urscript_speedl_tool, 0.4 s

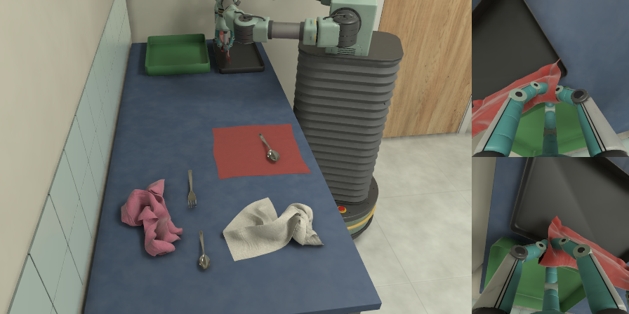R -63 760 2071, 0 100 -1, 6 -1 -100, 1, tips 0 -8 147, 10 3 147, -5 5 148. L -49 759 1828, 0 100 0, 6 0 -100, 3, tips 0 5 146, 8 -7 147, -10 -7 147. Base. Camera 874, 0 61 80, 100 0 0

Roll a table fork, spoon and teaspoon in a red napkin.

speedl(in_tool([-0.027, -0.054, 0.065, 0.00, 0.00, -0.11]), a=5) # right
rq_move(157) # right
set_thumb([0.000, 0.000, 0.000]) # right
set_index([0.000, 0.000, 0.000]) # right
set_middle([0.000, 0.000, 0.000]) # right
speedl(in_tool([0.004, -0.056, 0.066, -0.01, 0.01, -0.12]), a=5) # left
rq_move(164) # left
set_thumb([0.000, 0.000, 0.000]) # left
set_index([0.000, 0.000, 0.000]) # left
set_middle([0.000, 0.000, 0.000]) # left
set_base([0.000, 0.000, 0.000])
